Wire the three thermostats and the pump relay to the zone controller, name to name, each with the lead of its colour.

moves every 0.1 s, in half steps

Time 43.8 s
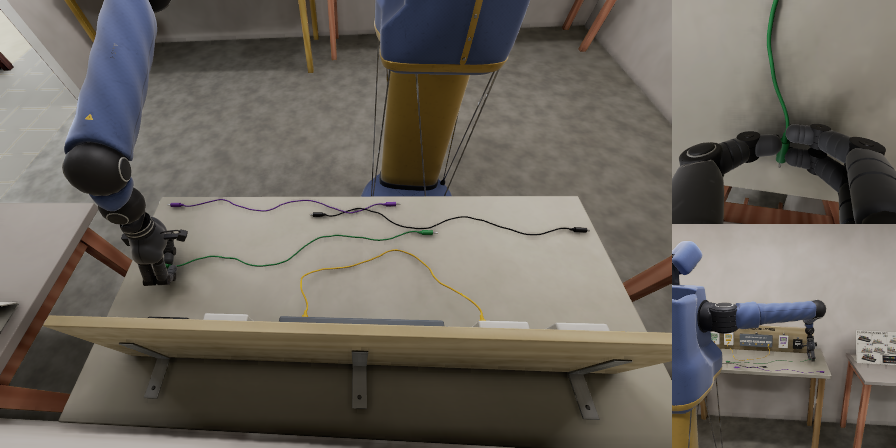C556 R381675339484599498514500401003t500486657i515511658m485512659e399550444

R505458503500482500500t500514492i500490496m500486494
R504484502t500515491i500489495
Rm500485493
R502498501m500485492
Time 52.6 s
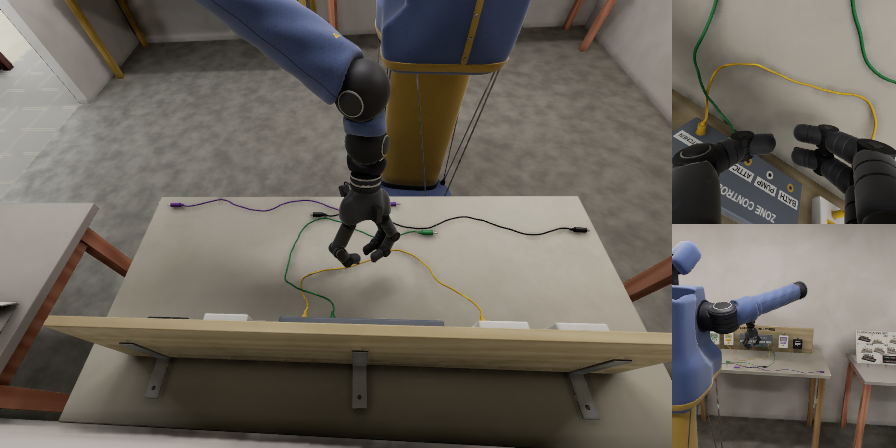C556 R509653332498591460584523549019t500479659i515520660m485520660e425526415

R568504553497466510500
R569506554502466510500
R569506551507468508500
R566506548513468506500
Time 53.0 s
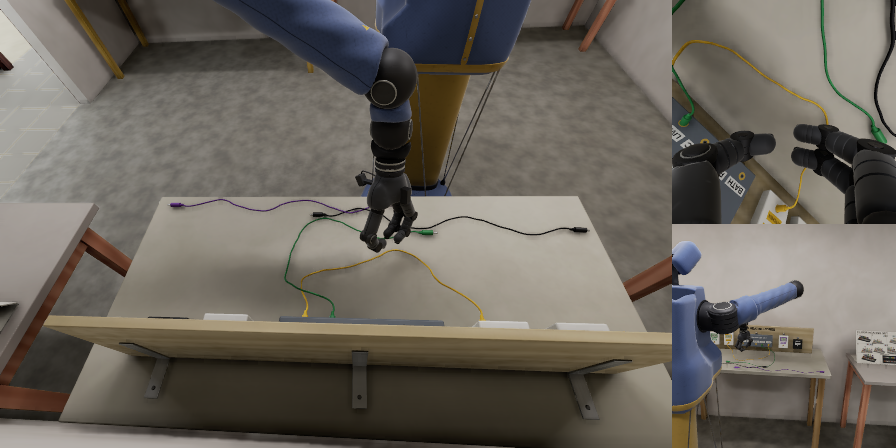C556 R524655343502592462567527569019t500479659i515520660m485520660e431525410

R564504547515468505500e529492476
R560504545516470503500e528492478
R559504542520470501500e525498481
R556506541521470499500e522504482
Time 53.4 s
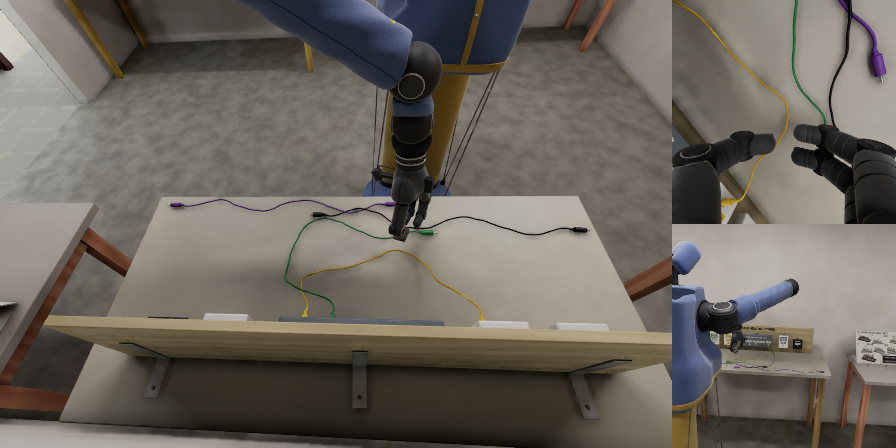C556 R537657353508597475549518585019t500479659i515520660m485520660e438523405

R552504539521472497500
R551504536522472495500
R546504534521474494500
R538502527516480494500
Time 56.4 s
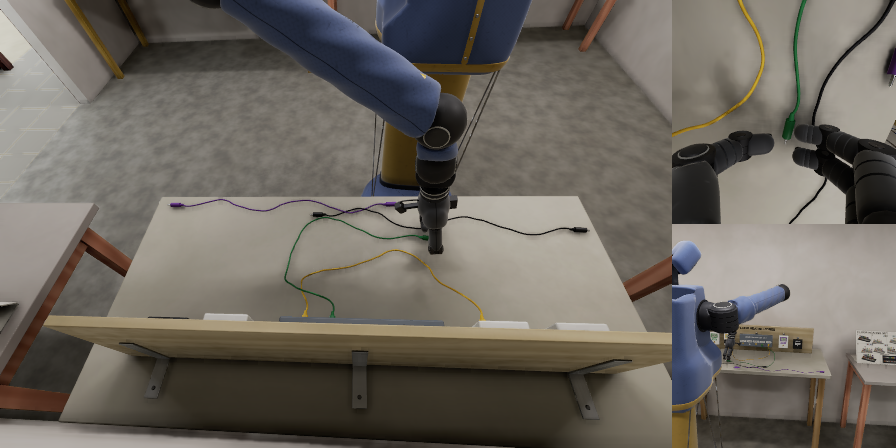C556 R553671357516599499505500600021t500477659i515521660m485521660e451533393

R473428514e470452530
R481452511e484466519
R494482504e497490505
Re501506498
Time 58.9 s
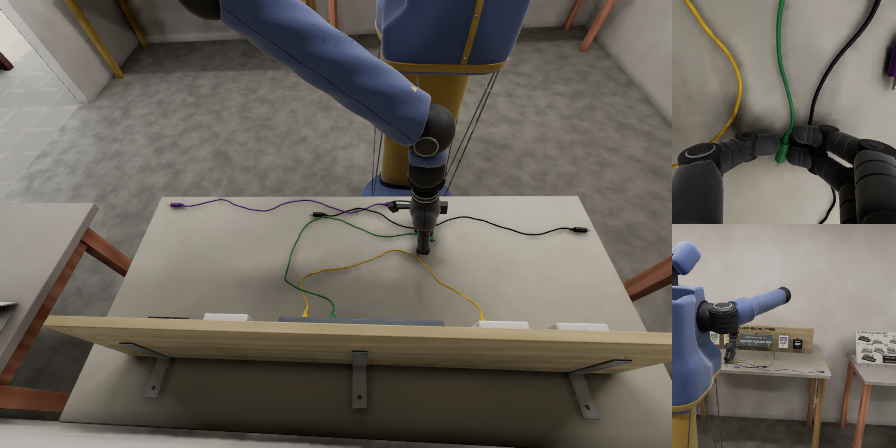C556 R550679359515599498518499598010t500484658i515520657m485513660e450538394

Rt500520487i500483494m500482489
R500508500498498499500
Rm500482491
Rt500519488i500487496
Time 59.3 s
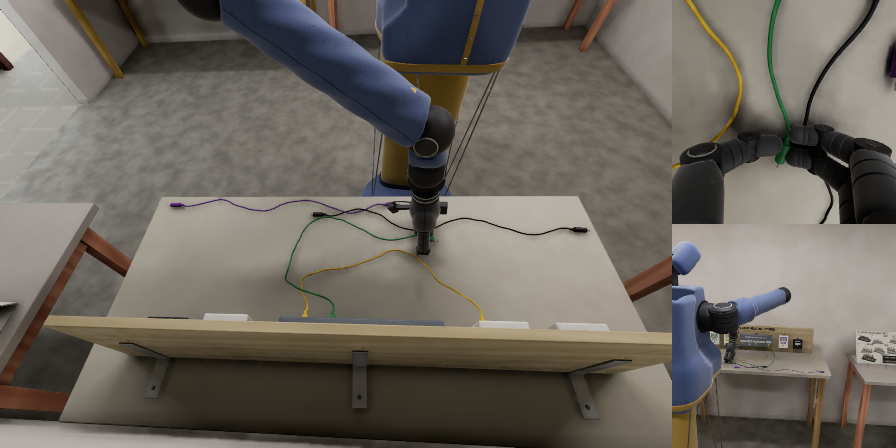C556 R550680359515599498518500598004t500487656i515514655m485512658e450538394

hold
R502504501m500481490
R502490501
R502472501500502500500
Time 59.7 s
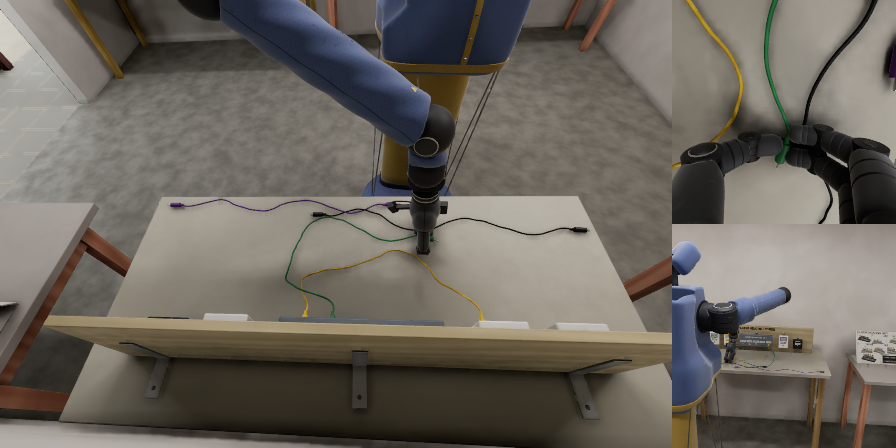C556 R550679359515599498518499598003t500487657i515514657m485512659e449537394

R503452504498514499500t500520486i500486493m500480489
R503444504498524499500t500518488i500488494m500482491
R503460504500518500500t500516491i500490496m500484493e489484508
Rt500518489i500489495m500482491e500494500
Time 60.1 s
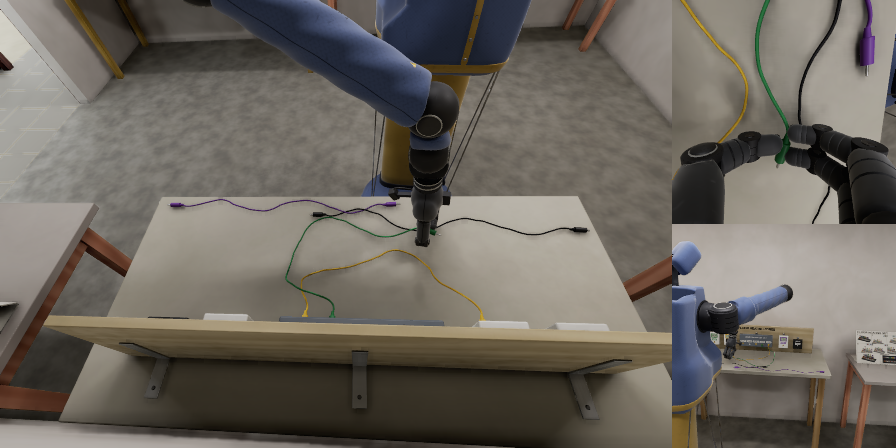C556 R549670359515599496530500596003t500487658i515513658m485512660e447533396

Ri500488494
Rt500516490i500490495m500484492
hold
R504496502498500499500
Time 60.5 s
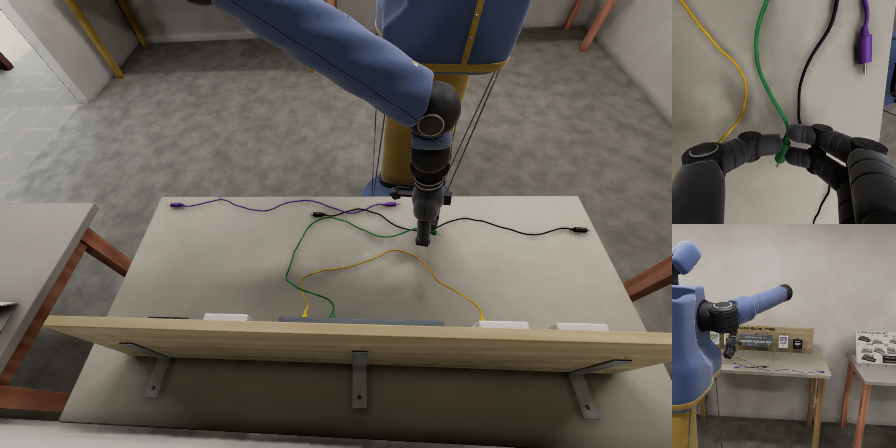C556 R550670359514599496530500595003t500487658i515513658m485512661e447532396

R514488494493508501500
R528478483486516502500
R540472473480522504500t500517489i500489494m500482491e533488483
R544472468479526503500t500519487i500487493m500481489e538484481
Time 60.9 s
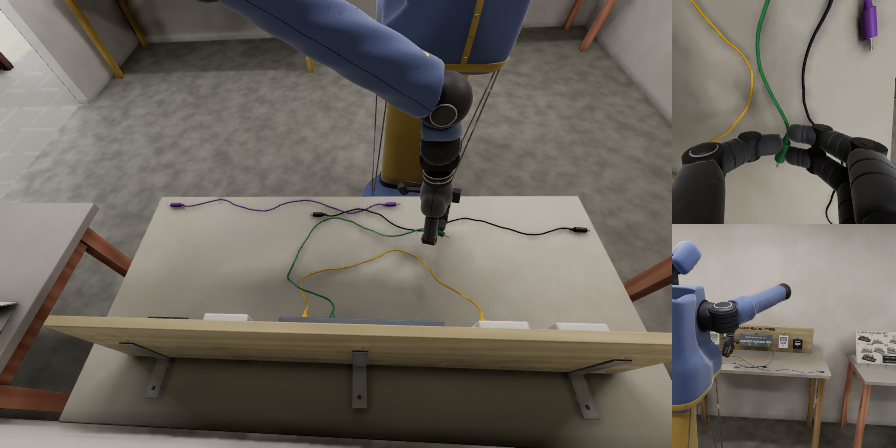C556 R554666355513598486539508592003t500487658i515513659m485512661e451531394

R550472466477528498500t500517489i500489494m500482491e538492481
R551474465478528494500t500519487i500487493m500481489e533500483
R552476461482528491500t500521485i500485492m500479488e534506481
R556478458483528489500e534512481
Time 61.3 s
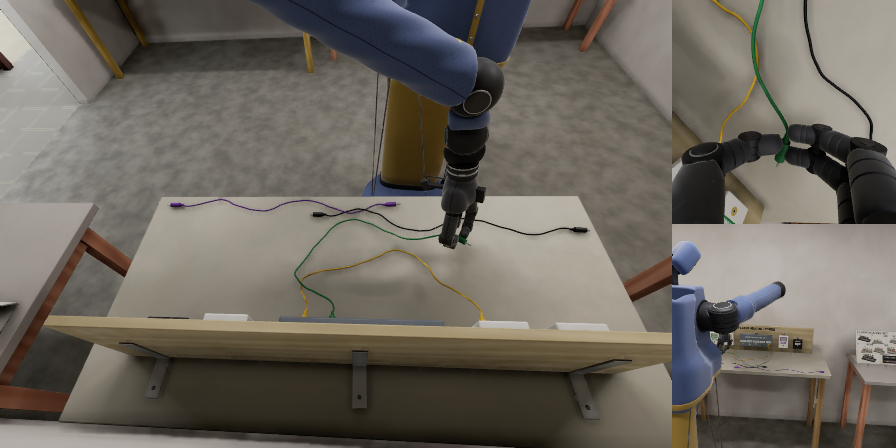C556 R565661347511594469558519579003t500487659i515513658m485512661e460529389

R560480454486530487500t500518488i500488494m500482490e536516480
R564484451492530485500t500520487i500487493m500481489e536520480
R566488447497530483500t500522485i500486492m500479488e539522479
R566492447503530484500t500523484i500485491m500478487e544526477
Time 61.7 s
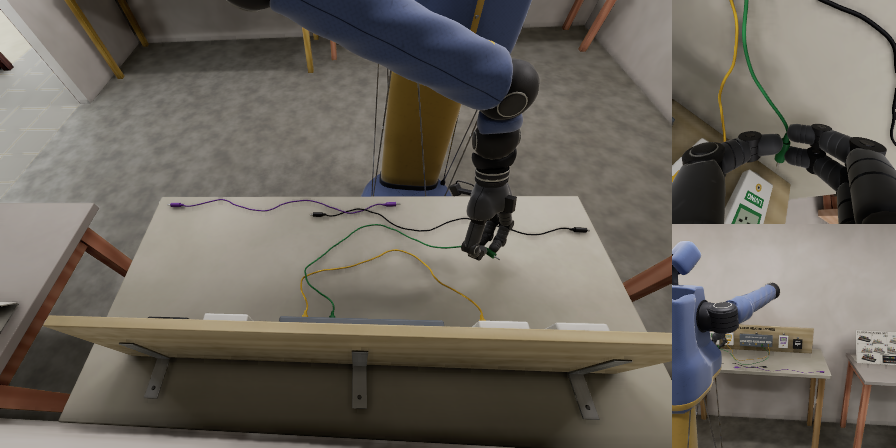C556 R579658335513591461576516562003t500487659i515513659m485512661e470532385

R563492448509530486500e549526477
R561494447514530489500i500484491e558522477
R558496446517528493500e567520477
R551498445520528496500t500520486i500487493m500480489e576520477
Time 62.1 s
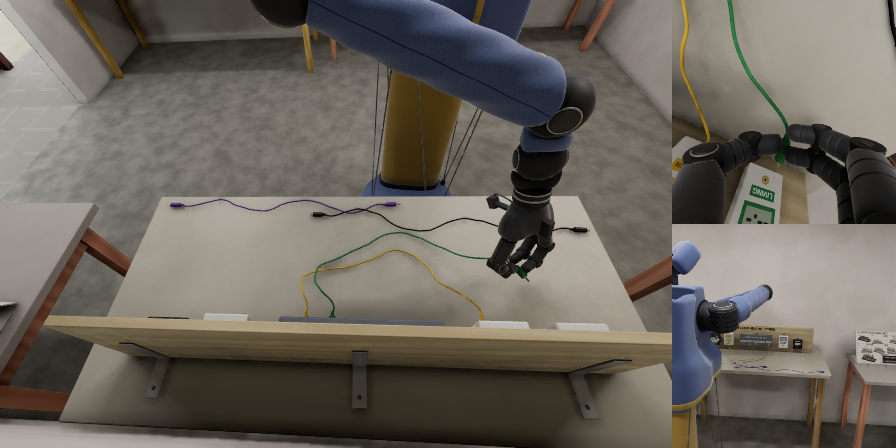C556 R591657324512594468589504545003t500487659i515513659m485512661e484536379

R543502443520528501500t500517489i500489494m500483491
R535508441521526503500
R526510442521526508500
R516512443520524510500
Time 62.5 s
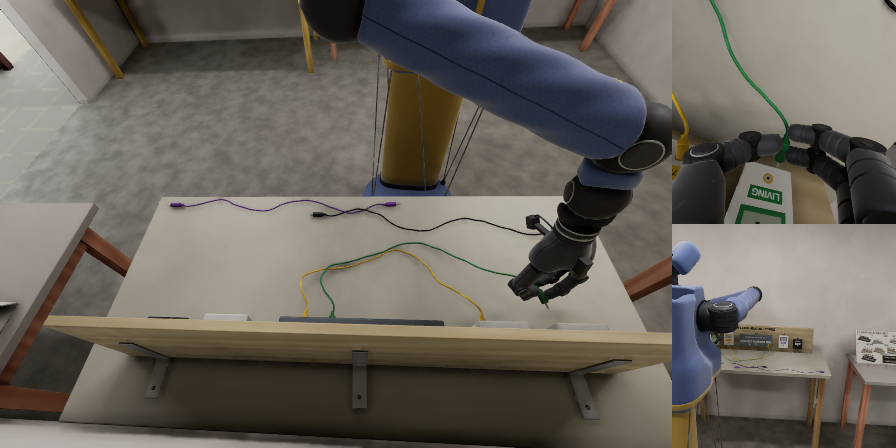C556 R599659311505598482597500526003t500487659i515513659m485512661e503541375

R510514452514518507500t500519487i500487493m500481489
R505512462506510505500
R501504480t500517489i500489494m500483491
hold
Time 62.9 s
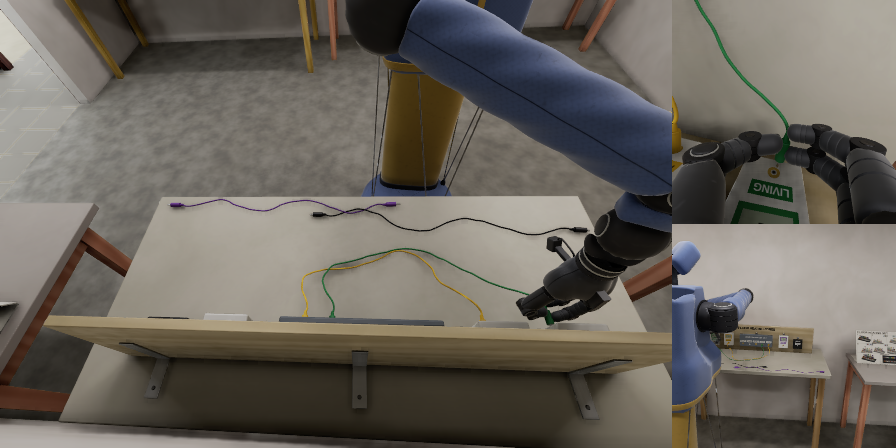C556 R600662302500599489599502517003t500487659i515513659m485512661e516544374

R499498502
hold
hold
hold
hold
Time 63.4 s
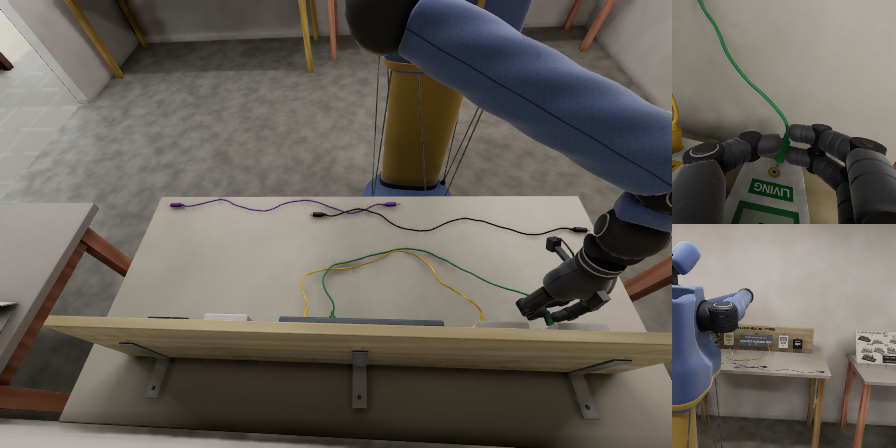C556 R600662302500599488598502517003t500487659i515513659m485512661e516544374

R502496496500502500500
R501494489500504500500
R501496489
R501498494
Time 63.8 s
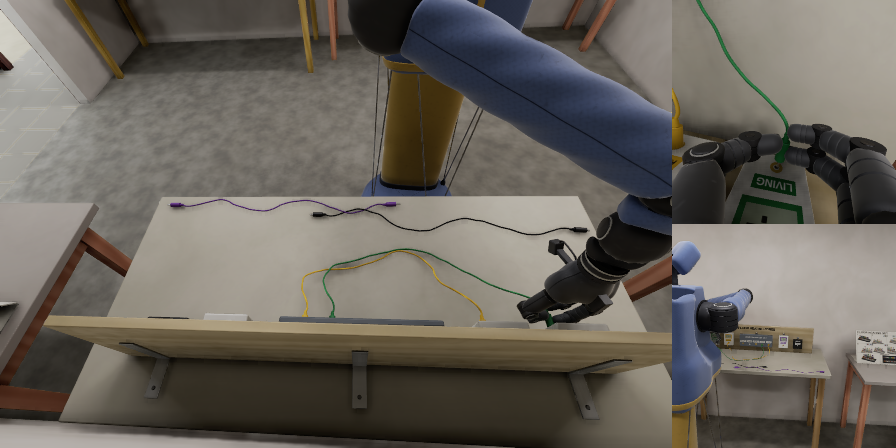C556 R600662300500599489599502516003t500487659i515513659m485512661e517544374

R501498494
R502496492
hold
R503498499500500500500t500518487i500488493m500482489
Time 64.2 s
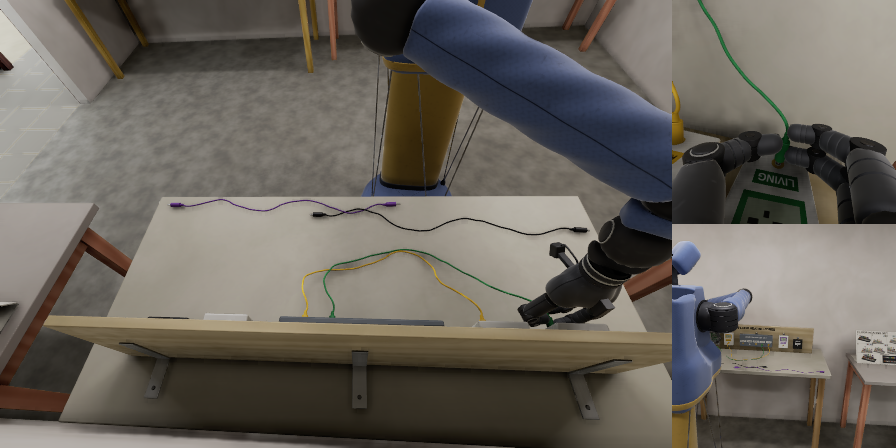C556 R600662299500599489599502515003t500487659i515513659m485512661e518545374

R502498501t500520486i500486492m500480488
Rt500522484i500484491m500478487
Rt500523483i500484490m500477486
R502498496
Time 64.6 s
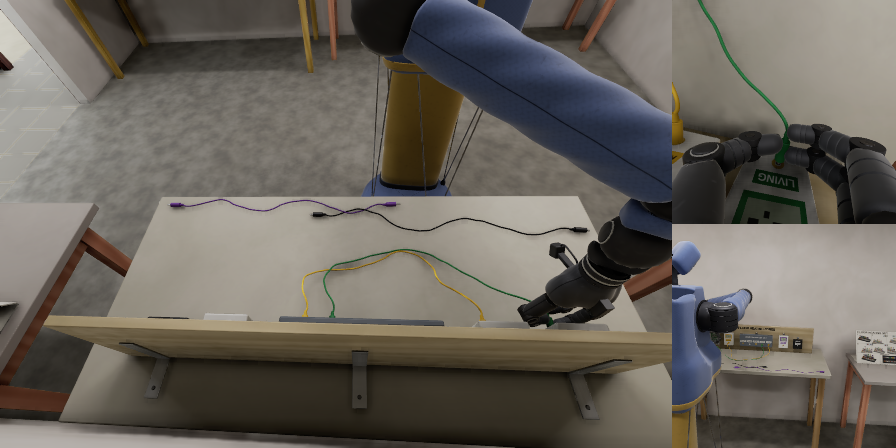C556 R600662299500599489599502515003t500487659i515513659m485511661e518545374

R501498489i500484490
R502498487
R503498486
R501498485e525502499
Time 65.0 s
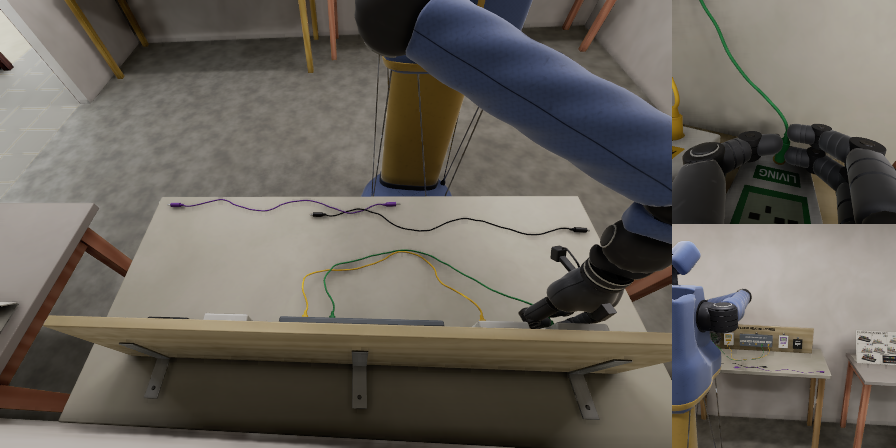C556 R600662297500599489599502516002t500487659i515513659m485511661e519545374

R501498485
R502498483
hold
hold
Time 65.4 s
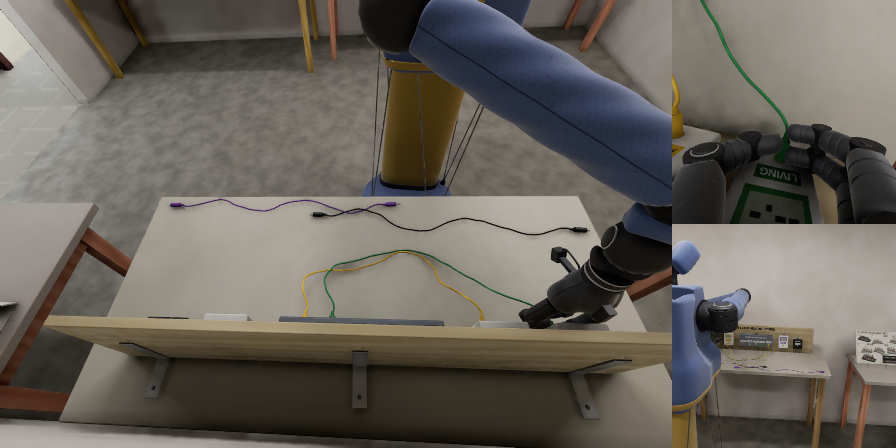C556 R599662297500599489599502516003t500487659i515513659m485511661e521545374

R503498495
R503496504
R503498504
R503498504
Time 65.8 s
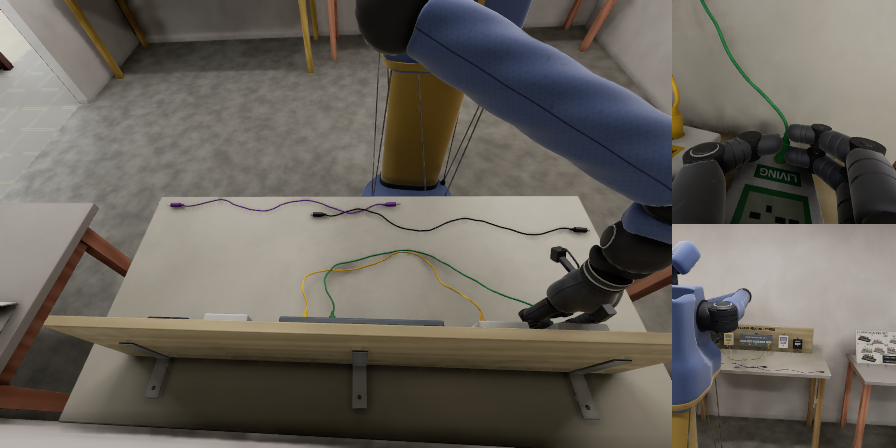C556 R600662297500599489599502516002t500487659i515513659m485511661e519544373

hold
hold
R502496501t500521485i500486492m500480488
Rt500510492i500494496m500491493
R502498501t500497498i500503500m500503498
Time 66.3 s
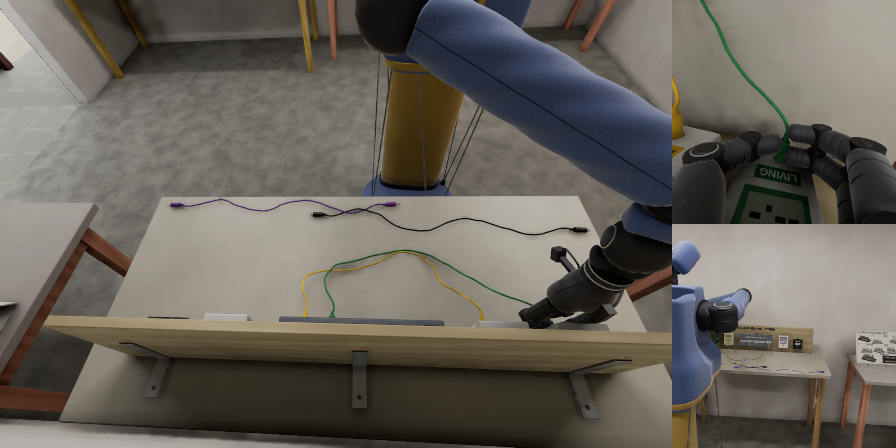C556 R599662297500599489599502516004t500486659i515513659m485512661e519544374

Rt500492500i500507501m500508499
Rt500492500i500507501m500509499
Rt500493500i500506501
Rt500498500i500503501m500503500
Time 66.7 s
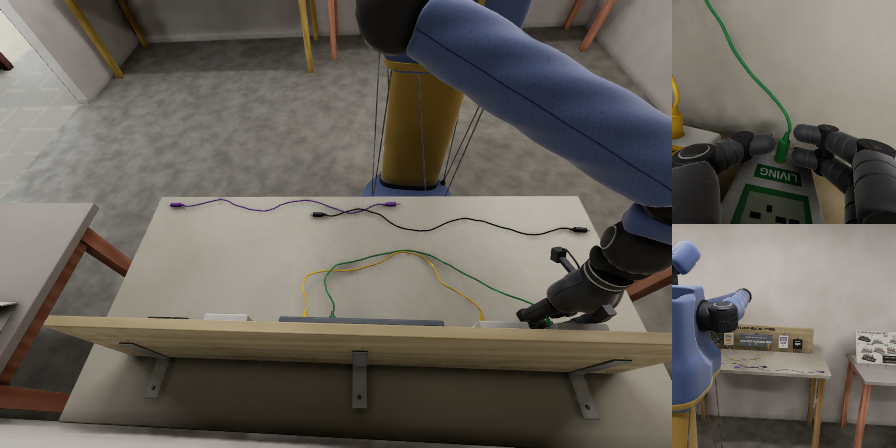C556 R599662297500599489599502516020t500478658i515521660m485520660e519544374

R502494505i500500501m500500501
R504480524i500499500m500499500
R503466544496496498500m500499500
R502462555489486495500
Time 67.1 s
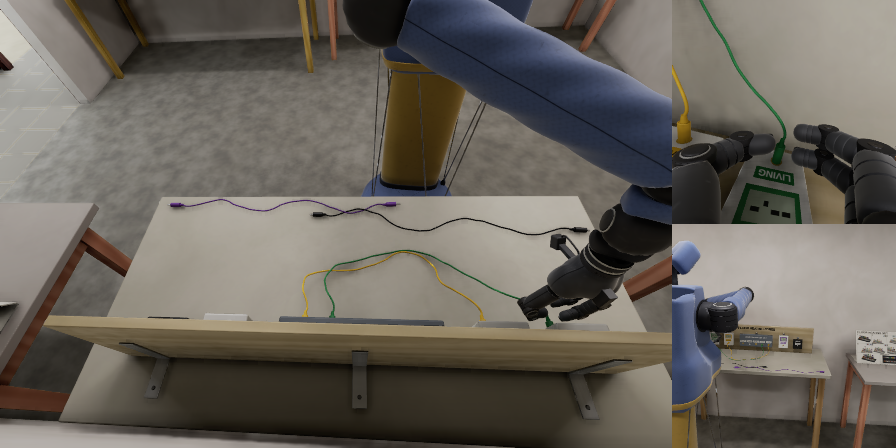C556 R600658302501599486598502518019t500478658i515520660m485520660e515542374

R501464556484478492500
R512472562479474492500e423478512
R525482563478474491500e439484510
R538492563478474494500e461492508
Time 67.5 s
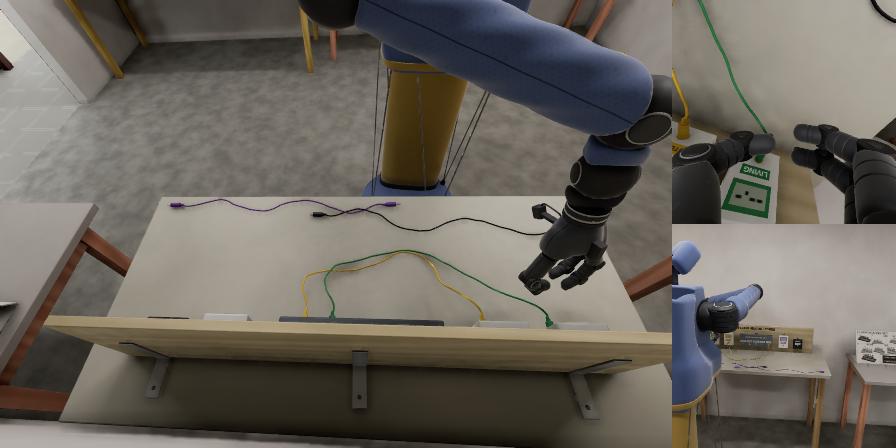C556 R603653315511595472593500536019t500479658i515520660m485520660e499536376

R545498562480472495500e476502504
R553502561483470498500e493502501
R558504564484468501500e510500498
R563506566488468503500e524500496
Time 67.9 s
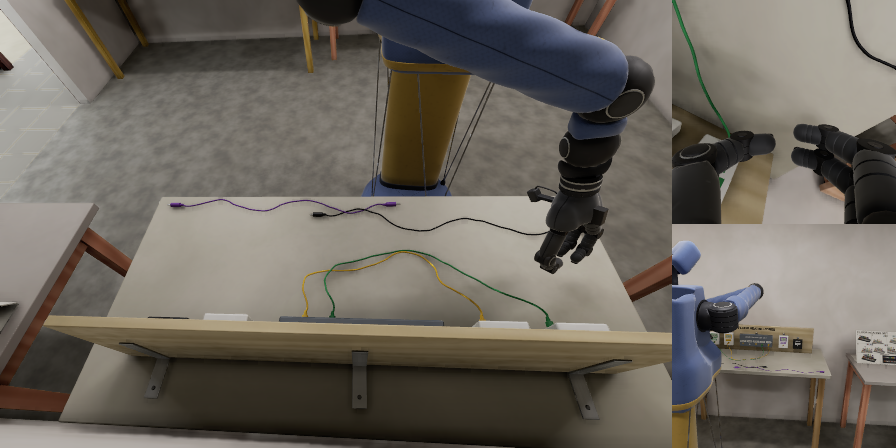C556 R615653329519591463583506556019t500479658i515520660m485520660e498534377

R566508566491468505500e536498495
R567508564496466507500
R567508564503466512500
R564508560507468512500
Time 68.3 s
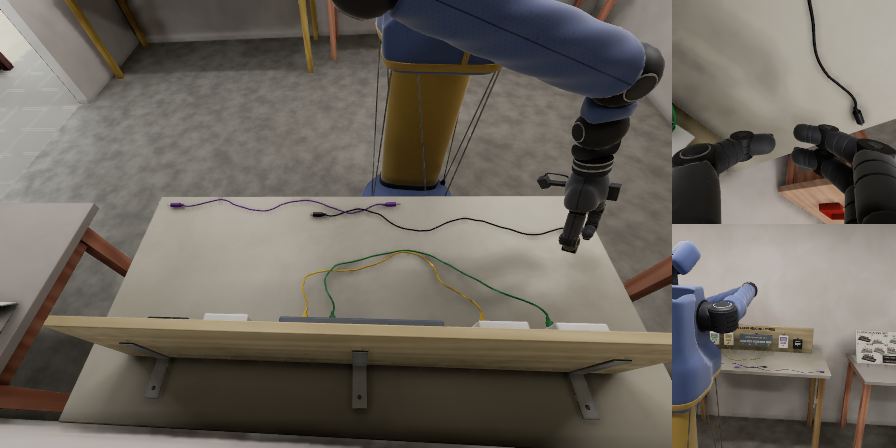C556 R629656343522592467565512575019t500479658i515520660m485520660e509533376

R561506557512470512500
R559506553514470511500
R558506550516470512500e569494500
R554506549518472513500e572494502
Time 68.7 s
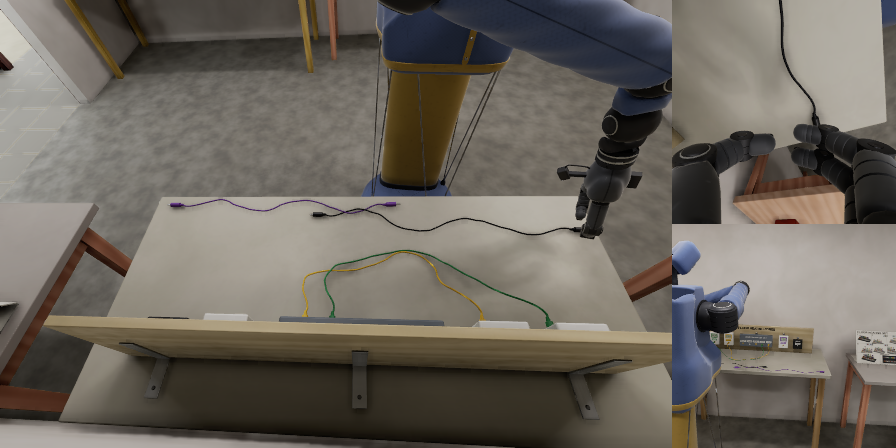C556 R641657354519596481546508589019t500479658i515520660m485520660e523532375

R552504548519474511500
R543504539516476508500
R534502530513482506500
R518500518507490504500
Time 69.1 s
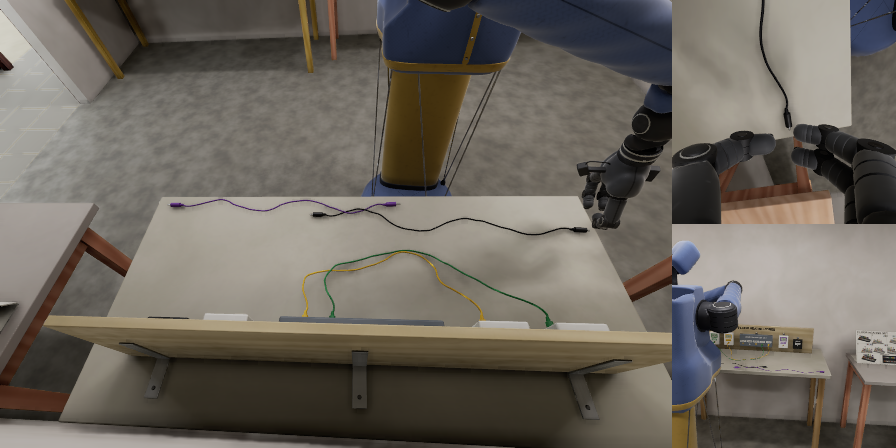C556 R649659362515599494531501595019t500479658i515520660m485520660e535532376

hold
hold
hold
R501498503
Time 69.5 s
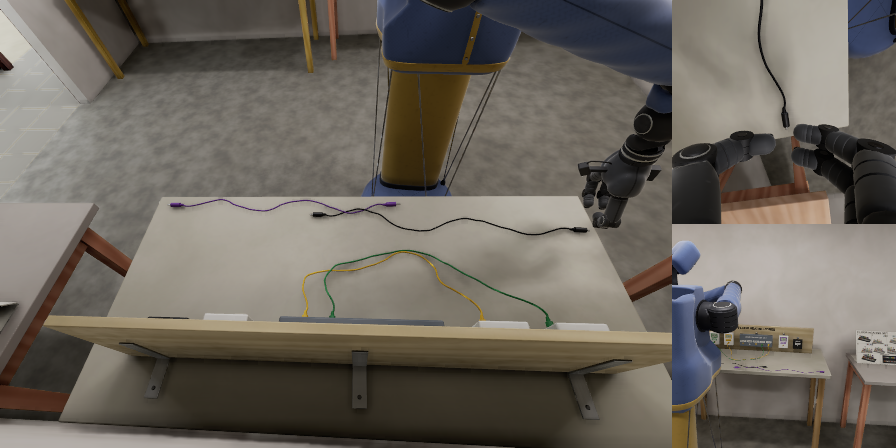C556 R649659362515599495531500595019t500479658i515520660m485520660e536532376

R501512503500496500500t500499500i500501500m500501500
R498538504500486500500
R496560503500478500500
R496572503500472500500m500501500
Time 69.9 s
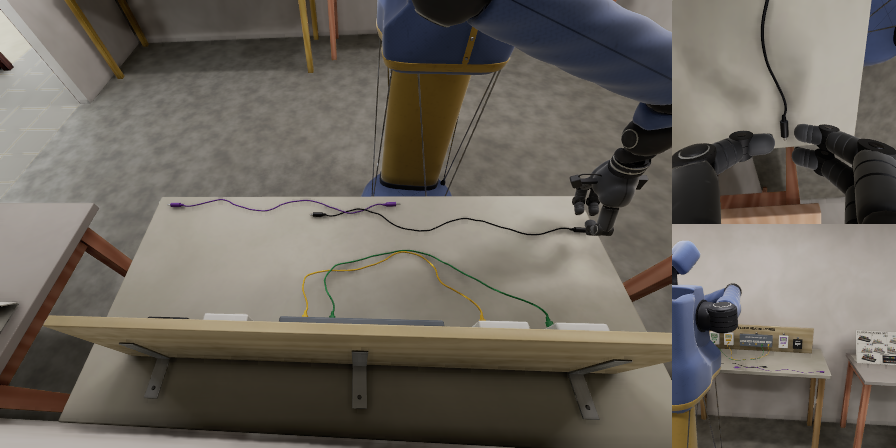C556 R649668363515599497519500598021t500478659i515521660m485521660e537537375

R498566504500476500500e506536496
R499550502500488500500e504528497
R499532502498496499500e505526498
R501524503e501520498
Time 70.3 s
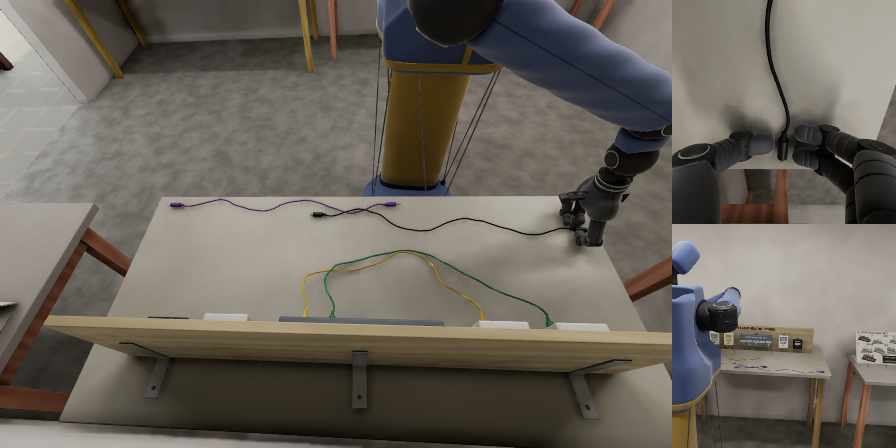C556 R649679363515599499510500599021t500478658i515520659m485521660e539543375

R501516503
hold
R498508499500500500500i500502503
Rt500499501i500502504
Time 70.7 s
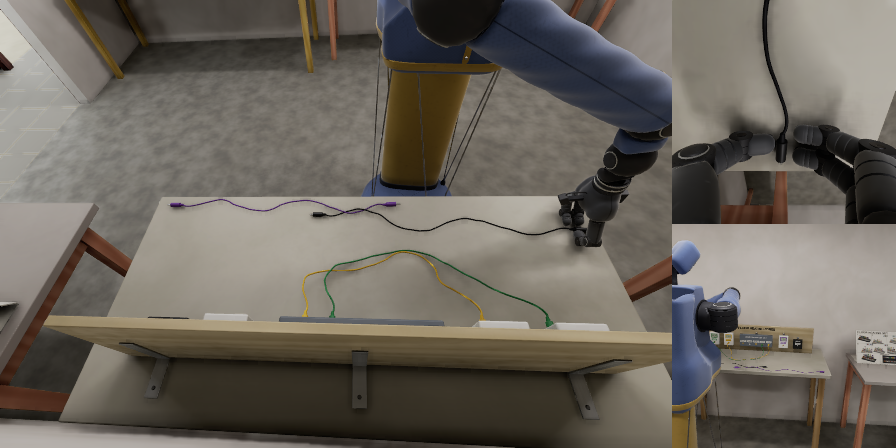C556 R649679363515599499510500599020t500478658i515520657m485521660e539544375

R498508499i500503504
Rt500504501i500498503m500495500
R498510499
Rm500495500
Rt500503501i500498503m500495500
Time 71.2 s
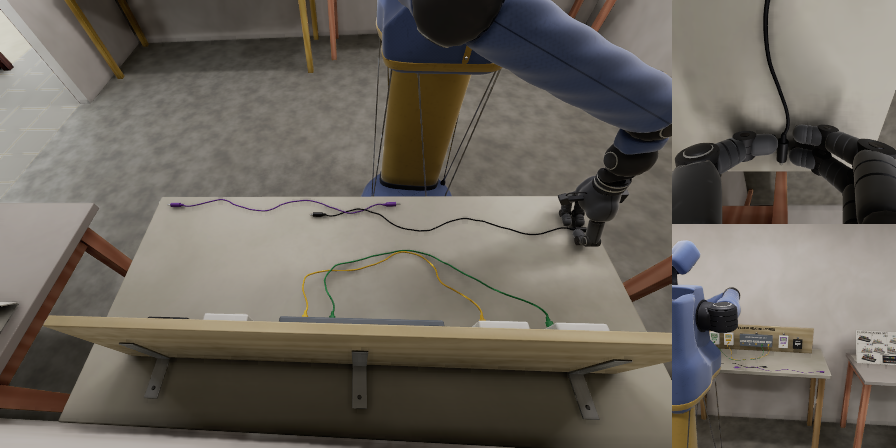C556 R649679363515599499510500599013t500482658i515519657m485517660e539544375

Ri500498503m500495500
Rt500502501m500495500
Rt500498501i500498503m500500499
Rm500501500
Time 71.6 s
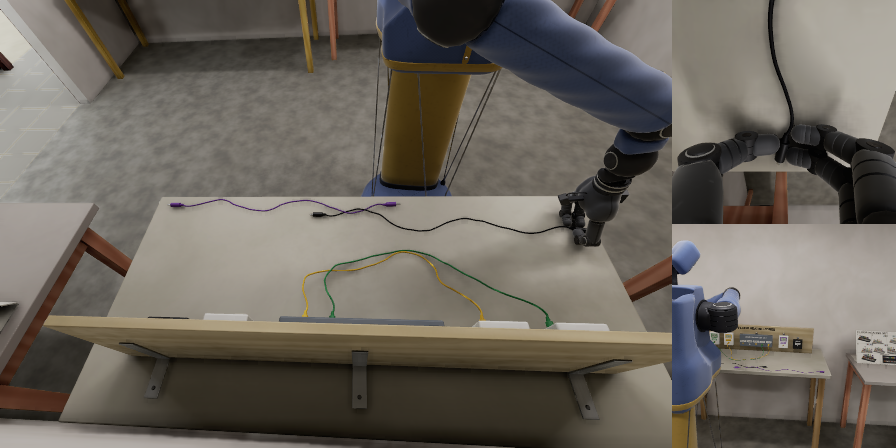C556 R649679363515599499510499599009t500483658i515517657m485513660e539544375

Ri500498503
Rt500503499i500500501m500496498
Rt500512494i500494498m500489494
Rt500519488i500487494m500483490
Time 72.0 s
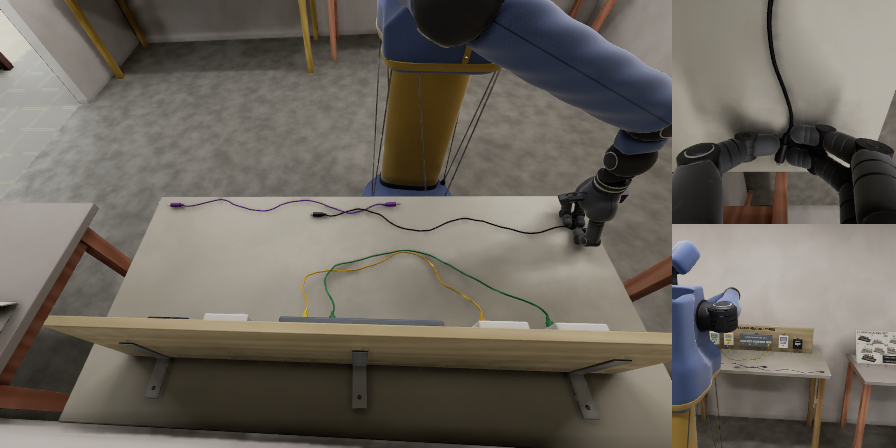C556 R649680363515599499510499599007t500485657i515516656m485512659e539544375

Rt500520487i500485494m500482489
Rt500519488i500486495m500482490
R500498500
R500482500m500481491
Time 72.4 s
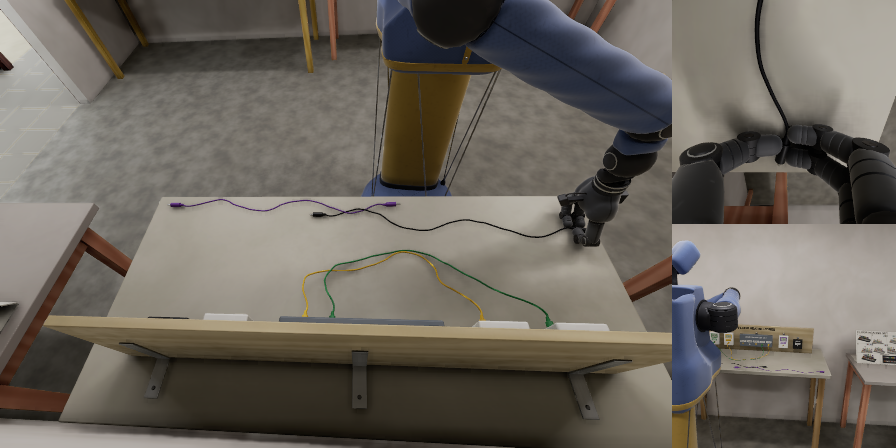C556 R649680363515599499510500599003t500487657i515513656m485512659e539544375

R499460502498508499500t500519487i500487494
R499442502500520500500t500517489i500489495m500482491
R500450504500522500500t500515492i500491497m500484493
R501476503500512500500t500516490i500490496m500484492
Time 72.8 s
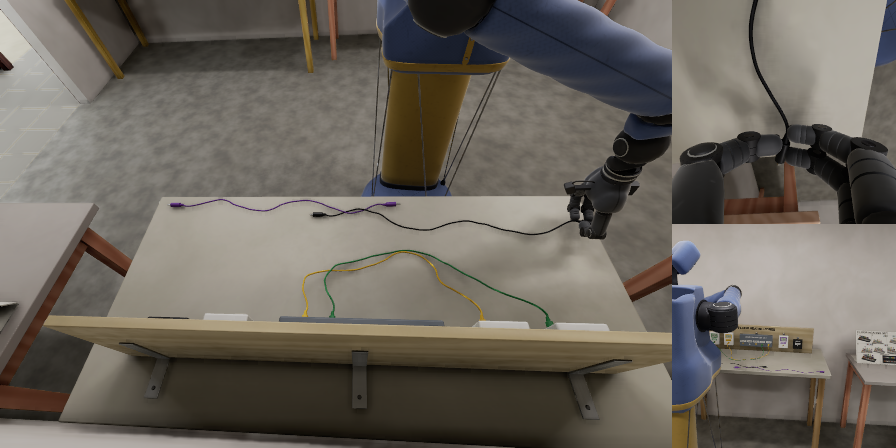C556 R648670363515599497521500598003t500486658i515513658m485512660e537539375

Rt500516490
Rt500516490m500484492
hold
hold
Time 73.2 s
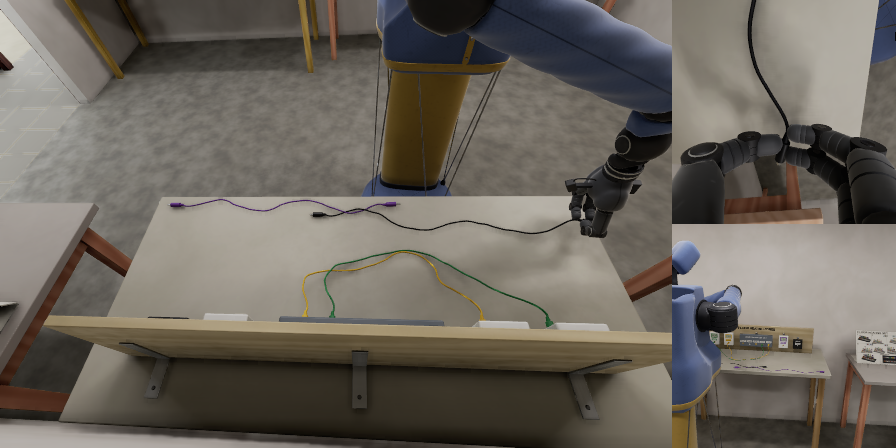C556 R649670363515599497522500597003t500486658i515513658m485512661e536539375

hold
hold
R499498502
hold
hold
R501498503
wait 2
R472482493495508497500
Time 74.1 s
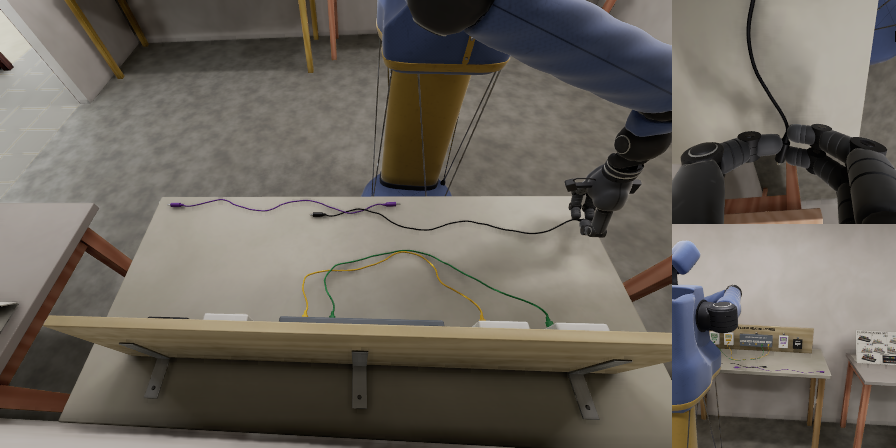C556 R648670363515599497522500598003t500486658i515513658m485512661e536539375

R443466485489516495500e432474498
R419458478486522493500e409466500
R410460479484524492500t500517489i500489494m500483491
R406466474484526492500t500516490i500490495
